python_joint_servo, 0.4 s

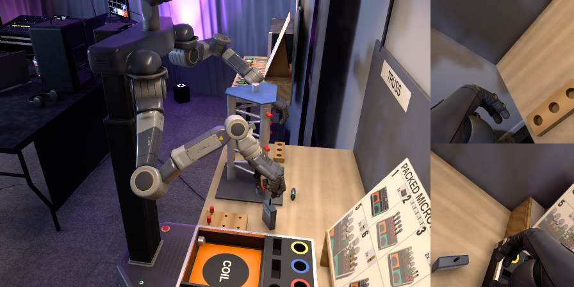R joints 69 46 -72 110 32 -87 25, 478 -304 188, -6 -5 -100, 99 -11 -5, 26, tips 14 26 124, 24 68 125, 6 68 125, -10 41 66, -21 39 59. L joints 67 83 -110 108 38 -58 57, 484 300 146, -1 19 -98, -100 1 1, 27, tips 15 -26 125, 23 -67 125, 6 -68 125, -10 -40 66, -22 -39 60. Torso joints 608. Base. Camera 497 -1200 861, -17 85 -49, 98 19 -2
right.servo_j([1.209, 0.810, -1.254, 1.912, 0.557, -1.520, 0.428])
right.gripper.move(0.026)
right.move_thumb(0.014, 0.026, 0.124)
right.move_index(0.024, 0.068, 0.125)
right.move_middle(0.006, 0.068, 0.125)
right.move_ring(-0.010, 0.041, 0.066)
right.move_little(-0.021, 0.039, 0.059)
left.servo_j([1.171, 1.441, -1.928, 1.889, 0.657, -1.009, 0.995])
left.gripper.move(0.027)
left.move_thumb(0.015, -0.026, 0.125)
left.move_index(0.023, -0.067, 0.125)
left.move_middle(0.006, -0.068, 0.125)
left.move_ring(-0.010, -0.040, 0.066)
left.move_little(-0.022, -0.039, 0.060)
torso.move(0.608)
base.move(0.000, 0.000, 0.000)

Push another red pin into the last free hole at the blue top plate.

right.servo_j([1.190, 0.773, -1.427, 1.871, 0.202, -1.538, 0.537])
right.move_thumb(0.015, 0.026, 0.124)
right.move_ring(-0.010, 0.041, 0.065)
right.move_little(-0.021, 0.039, 0.058)
left.servo_j([1.180, 1.430, -1.942, 1.892, 0.620, -1.002, 0.999])
left.move_thumb(0.015, -0.026, 0.124)
left.move_ring(-0.010, -0.040, 0.065)
left.move_little(-0.021, -0.039, 0.059)
